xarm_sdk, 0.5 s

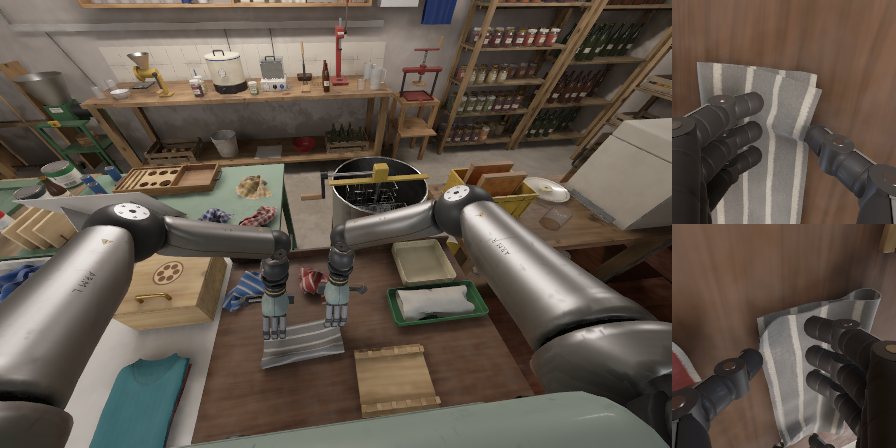R 420 -27 38, -37 17 -91, -93 -7 37, 31, tips 0 -25 145, 23 23 147, 0 24 147, -23 24 147. L 404 152 40, -38 13 -92, 93 6 -37, 31, tips 0 25 145, 23 -23 147, 0 -24 147, -23 -24 147. Base. Camera 136 -8 781, 68 -8 -73, -11 -99 0
right.set_servo_cartesian([420.0, -26.7, 37.8, 158.1, 10.8, -90.0])
right.set_gripper_position(208)
right.move_thumb(0.0, -25.0, 144.9)
right.move_index(23.0, 23.3, 146.8)
right.move_middle(0.0, 23.6, 146.5)
right.move_ring(-23.0, 23.5, 146.9)
left.set_servo_cartesian([403.6, 151.8, 40.4, -157.8, -8.4, 90.2])
left.set_gripper_position(212)
left.move_thumb(0.0, 25.3, 145.0)
left.move_index(23.0, -23.5, 146.7)
left.move_middle(0.0, -23.8, 146.8)
left.move_ring(-23.0, -23.6, 146.8)
base.move(0.0, 0.0, 0.0)

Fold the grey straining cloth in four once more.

right.set_servo_cartesian([431.5, -25.9, 61.8, 162.4, 11.2, -89.2])
right.set_gripper_position(211)
right.move_thumb(0.0, -25.5, 144.8)
right.move_index(23.0, 23.6, 146.8)
right.move_middle(0.0, 24.0, 146.5)
right.move_ring(-23.0, 23.9, 146.9)
left.set_servo_cartesian([415.6, 153.3, 64.8, -162.0, -8.5, 90.9])
left.set_gripper_position(215)
left.move_thumb(0.0, 26.0, 144.9)
left.move_index(23.0, -23.8, 146.6)
left.move_middle(0.0, -24.2, 146.7)
left.move_ring(-23.0, -24.0, 146.8)
base.move(0.2, -0.1, 0.0)
